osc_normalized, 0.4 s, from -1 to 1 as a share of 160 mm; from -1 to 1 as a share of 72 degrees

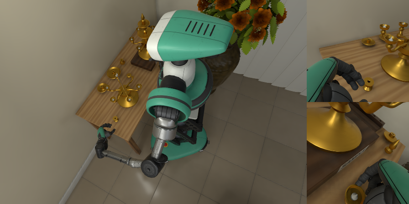R 212 -389 757, 16 2 -99, 10 -100 0, 24, tips 15 19 124, 16 72 125, 7 44 70, -10 40 63, -21 39 57. L 404 241 859, -27 -61 -75, -89 46 -5, 24, tips 14 -27 124, 24 -66 125, 7 -66 125, -10 -40 66, -22 -40 60. Base. Camera -61 537 2022, 18 -41 -89, -97 -23 -9

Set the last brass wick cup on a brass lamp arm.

[0.019, 0.169, 0.259, -0.052, 0.060, 0.055, 0.82, 0.000, 0.000, 0.000, 0.000, 0.000, 0.000, 0.000, 0.000, -0.017, 0.001, -0.001, -0.015, -0.003, 0.003, -0.017, 0.000, 0.000, 0.000, 0.000, 0.000, 0.000, 0.50, 0.000, 0.000, 0.000, 0.000, 0.000, 0.000, 0.000, 0.000, 0.000, 0.000, 0.000, 0.000, 0.000, 0.000, 0.000, 0.000, 0.000, 0.000]
